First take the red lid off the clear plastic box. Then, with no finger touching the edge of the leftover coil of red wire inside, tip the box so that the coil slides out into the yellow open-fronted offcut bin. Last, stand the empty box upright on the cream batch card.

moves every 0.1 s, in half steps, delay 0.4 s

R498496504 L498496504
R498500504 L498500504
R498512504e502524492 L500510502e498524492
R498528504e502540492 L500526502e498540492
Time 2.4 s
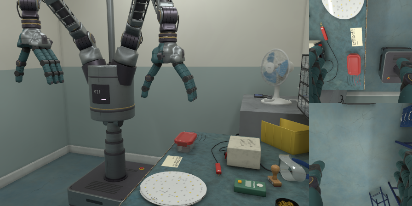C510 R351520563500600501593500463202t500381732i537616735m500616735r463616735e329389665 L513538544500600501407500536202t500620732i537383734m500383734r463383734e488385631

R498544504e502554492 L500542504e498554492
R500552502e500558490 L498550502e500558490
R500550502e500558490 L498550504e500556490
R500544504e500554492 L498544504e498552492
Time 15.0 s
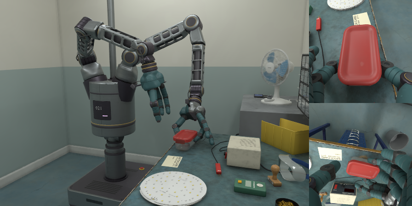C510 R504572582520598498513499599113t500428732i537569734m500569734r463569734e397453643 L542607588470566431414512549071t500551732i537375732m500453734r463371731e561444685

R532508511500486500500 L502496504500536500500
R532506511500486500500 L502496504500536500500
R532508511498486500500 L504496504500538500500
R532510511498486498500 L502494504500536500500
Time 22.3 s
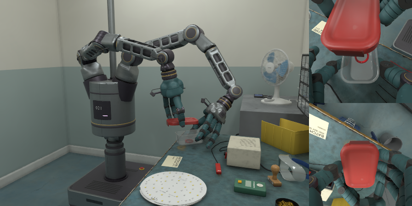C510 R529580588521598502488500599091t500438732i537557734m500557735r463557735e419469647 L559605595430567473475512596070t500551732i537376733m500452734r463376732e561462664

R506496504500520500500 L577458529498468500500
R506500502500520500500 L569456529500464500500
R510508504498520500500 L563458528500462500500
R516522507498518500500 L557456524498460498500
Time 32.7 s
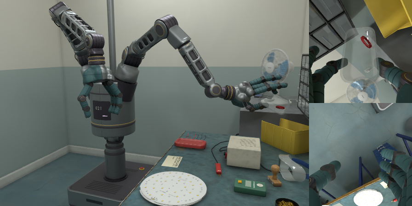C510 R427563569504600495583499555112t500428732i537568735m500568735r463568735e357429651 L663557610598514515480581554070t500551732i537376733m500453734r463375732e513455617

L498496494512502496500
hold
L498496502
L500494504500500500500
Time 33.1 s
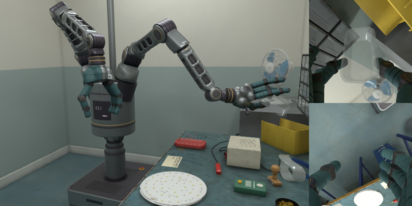C510 R427563569504600495583500555112t500428732i537568735m500568735r463568735e357429651 L663557606598510515482569570070t500551732i537376733m500453734r463375732e511460614

hold
hold
hold
hold
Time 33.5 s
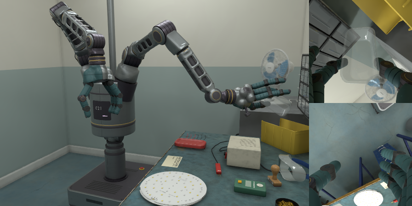C510 R427563569504600495583500555112t500428732i537568735m500568735r463568735e357429651 L663557605599509514483567572070t500551732i537376733m500453734r463375732e511461613

hold
L496494504
hold
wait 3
L494496502496502500500
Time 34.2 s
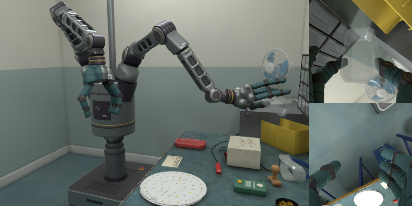C510 R427563569504600495583500555112t500428732i537568735m500568735r463568735e357429651 L663557605599509515483567572070t500551732i537376733m500453734r463375732e510461613

L486494501492504502500
L472492501486506503500
L462492501478510505500
L452492498472512507500
L448494500468514507500
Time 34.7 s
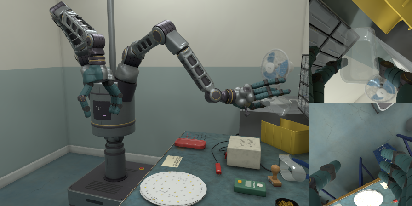C510 R427563569504600495583500555112t500428732i537568735m500568735r463568735e357429651 L663557605599509514484568572070t500551732i537376733m500453734r463375732e510460613

L444494498466514509500
L442496500466516509500
L442492498468516511500
L440496496470514513500
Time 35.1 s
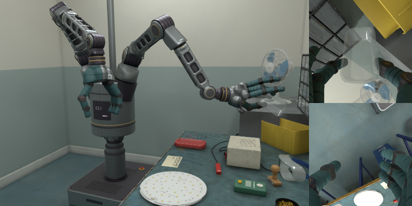C510 R427563569504600495583499555112t500428732i537568735m500568735r463568735e357429651 L655557604599514504486578561070t500551732i537376733m500453734r463375732e508449616

L436494488471514515500
L431496481473514519500
L423496475475516523500
L419496471479516527500
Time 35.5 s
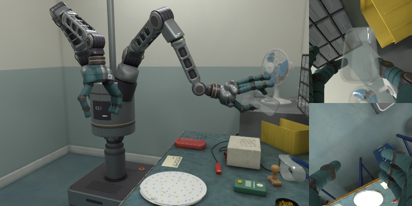C510 R427563569504600495583499555112t500428732i537568735m500568735r463568735e357429651 L642557602597520489486590542070t500551732i537376733m500453734r463375732e508438623

L415498469481516529500
L415498467481518529500
L415500467481518529500
L417500467481518529500
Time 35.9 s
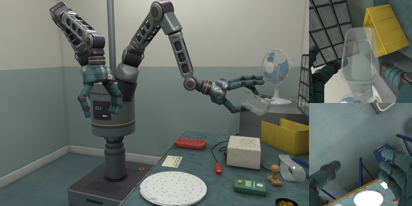C510 R427563569504600495583499555112t500428732i537568735m500568735r463568735e357429651 L627558597592530474477594527070t500551732i537376733m500453734r463375732e508425632

L417498467481518531500
L417498467479518531500
L415500467479518531500
L415502467481518529500
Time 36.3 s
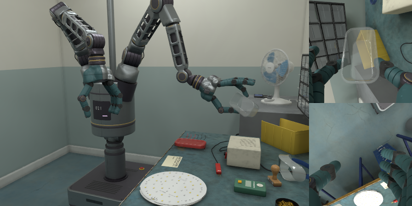C510 R427563569504600495583499555112t500428732i537568735m500568735r463568735e357429651 L610559590581543460461590518070t500551732i537376733m500453734r463375732e509414643

L417500467481520529500
L415502467479520531500
L417500467479520531500
L417504467481518531500
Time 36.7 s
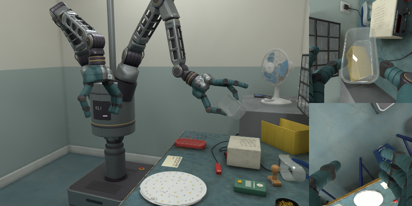C510 R427563569504600495583499555112t500428732i537568735m500568735r463568735e357429651 L592560582566551445445583511070t500551732i537376733m500453734r463375732e511408653

L417508467483518529500
L417514465485518529500
L417526465489516530500
L419538465495516530500
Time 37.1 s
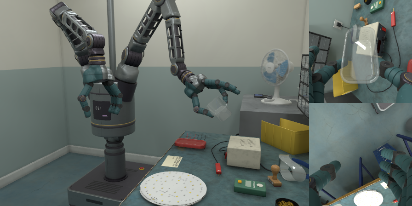C510 R427563569504600495583500555112t500428732i537568735m500568735r463568735e358429651 L575562574548555431430571508070t500551732i537376733m500453734r463375732e515406658

L421550465501514530500
L423556465505514530500
L419560465507514530500
L421560465505514528500
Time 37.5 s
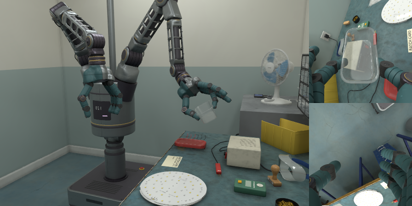C510 R427563569504600495583500555112t500428732i537568735m500568735r463568735e357429651 L557567567529556423418556510070t500551732i537376733m500453734r463375732e518410657

L421560465505512528500
L423560467507512528500
L429552469507510526500
L441544474505510522500
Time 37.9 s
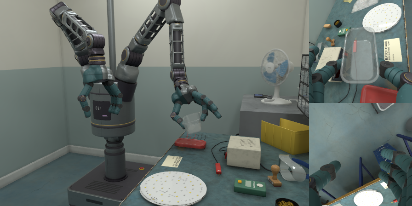C510 R427563569504600495583500555112t500428732i537568735m500568735r463568735e357429651 L541579559510563423409538519070t500551732i537376733m500453734r463375732e523417651

L457530482501508516500
L472518491502504510500
L486504497500502506500
hold
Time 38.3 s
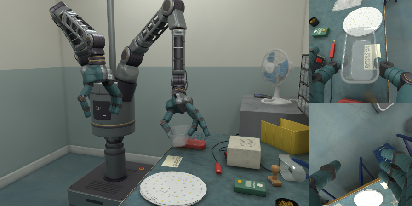C510 R427563569504600495583500555112t500428732i537568735m500568735r463568735e357429651 L525591552492566426405519527070t500551732i537376733m500453734r463375732e528427646

hold
L502496502
hold
L500496502
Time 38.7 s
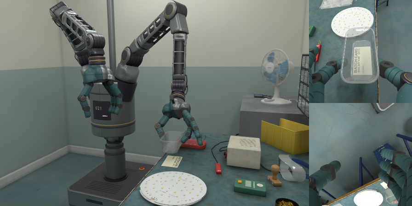C510 R427563569504600495583500555112t500428732i537568735m500568735r463568735e357429651 L520596549486567427405512529070t500551732i537376733m500453734r463375732e530430645

hold
L500494500
hold
hold
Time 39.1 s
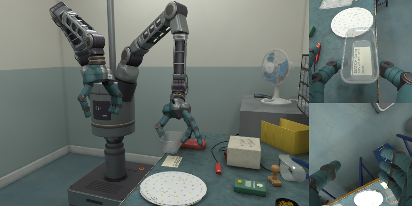C510 R427563569504600495583500555112t500428732i537568735m500568735r463568735e357429651 L520596549485566427405512530070t500551732i537376733m500453734r463375732e530430645

hold
L498500500
L498508498
L496520494
L496528490
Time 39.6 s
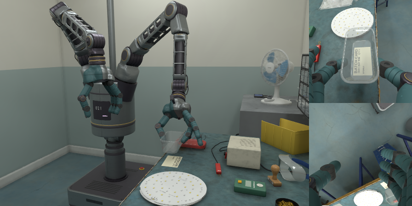C510 R427563569504600495583500555112t500428732i537568735m500568735r463568735e357429651 L520595549485566427405512530070t500551732i537376733m500453734r463375732e530430645

L496536490
L498538492
L500536498
L500530500
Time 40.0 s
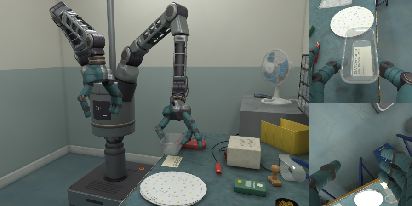C510 R427563569504600495583500555112t500428732i537568735m500568735r463568735e357429651 L520600547485566427405512530070t500551732i537376733m500453734r463375732e531434642

L500520502
L498512504
L498504504
L498500502
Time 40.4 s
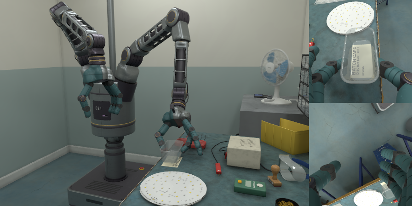C510 R427563569504600495583500555112t500428732i537568735m500568735r463568735e357429651 L520608546485566427405512530070t500551732i537376733m500453734r463375732e532442638

hold
hold
hold
Lt500482497m500532491
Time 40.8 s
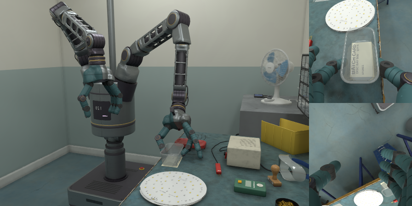C510 R427563569504600495583500555112t500428732i537568735m500568735r463568735e357429651 L520611546485566427405512530070t500551732i537376733m500453734r463375732e533444637

Lt500494499m500511498
Lt500501500m500499500
Lt500501500
Lt500501500m500498500
Lt500502500m500499500
Lt500505500i500493497m500494500r500493497
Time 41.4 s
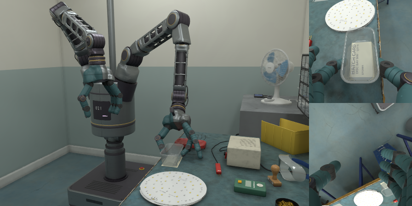C510 R427563569504600495583500555112t500428732i537568735m500568735r463568735e357429651 L520611546485566427405512530072t500553732i537376733m500452734r463375732e533444637

Lt500512500i500478488m500487500r500477488
Lt500515500i500475486m500485500r500473485
Lt500510500i500479486r500476484
Li500483487m500495500r500483487
Li500486489r500488490
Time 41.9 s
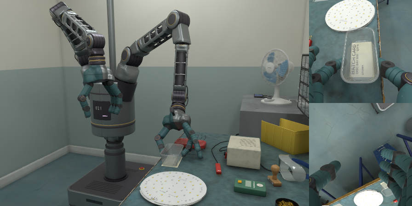C510 R427563569504600495583500555112t500428732i537568735m500568735r463568735e357429651 L520611546485566427405512530081t500556732i537372731m500447735r463372730e533444637

Lt500503500i500489491m500498500
L502490508t500505500m500495500r500496497
L503482514r500498498
L507466528i500496496m500497500r500499499
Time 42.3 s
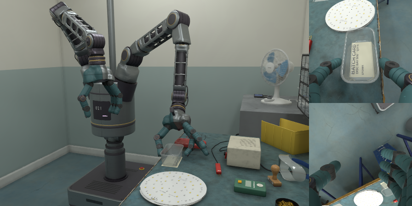C510 R427563569504600495583500555112t500428732i537568735m500568735r463568735e357429651 L520611546486566427405512530105t500568732i537344714m500434735r463342712e533444637

L511452538
L514436551r500495495
L516426557
L518416561
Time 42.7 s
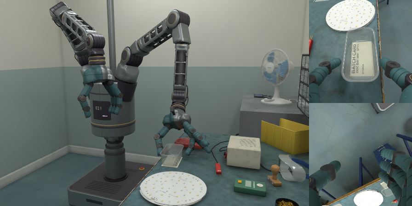C510 R427563569504600495583500555112t500428732i537568735m500568735r463568735e357429651 L520609547486566427405512529113t500572732i537340710m500430735r463337708e533441639

L520410563r500496496
L520406563
L518404565
L516410559r500496496
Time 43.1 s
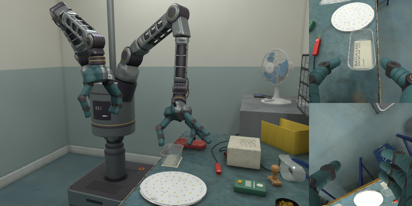C510 R427563569504600495583499555112t500428732i537568735m500568735r463568735e357429651 L523596558486566426405513529114t500572732i537339710m500430735r463340710e532428650

L514422553
L511444536r500496496
L507464522r500496496
L502484512i500495495r500496496
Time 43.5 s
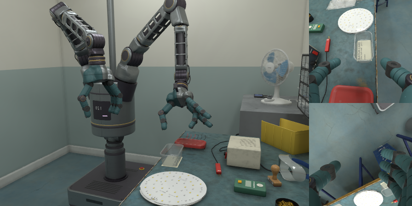C510 R427563569504600496583499555112t500428732i537568735m500568735r463568735e357429651 L527578570487566426405513529114t500572732i537339710m500430735r463341712e527411665

Lr500496496
L500496502r500492493
Lr500491492
hold
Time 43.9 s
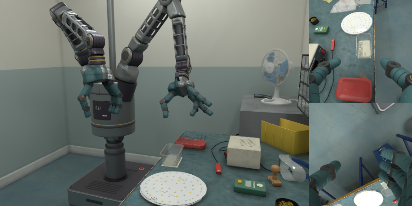C510 R427563569504600495583499555112t500428732i537568735m500568735r463568735e358429651 L529568576486566427405512529114t500572732i537339710m500430735r463344714e523404672

Lr500494494
Lr500494494
Lr500494494
Lr500494494
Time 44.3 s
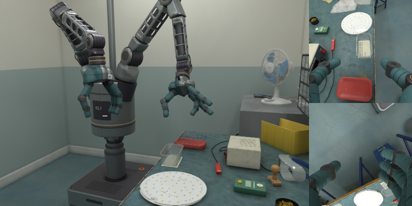C510 R427563569504600495583500555112t500428732i537568735m500568735r463568735e358429651 L530568577486566427405512529114t500572732i537339710m500430735r463341711e524405672

hold
hold
hold
hold
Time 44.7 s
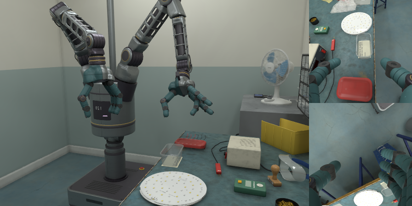C510 R427563569504600495583500555112t500428732i537568735m500568735r463568735e358429651 L530568577486566427405512529114t500572732i537340710m500430735r463341711e524405672

hold
hold
hold
hold
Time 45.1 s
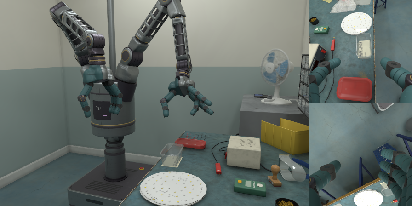C510 R427563569504600495583500555112t500428732i537568735m500568735r463568735e358429651 L530568577486566427405512529114t500572732i537340710m500430735r463341711e524405672

done
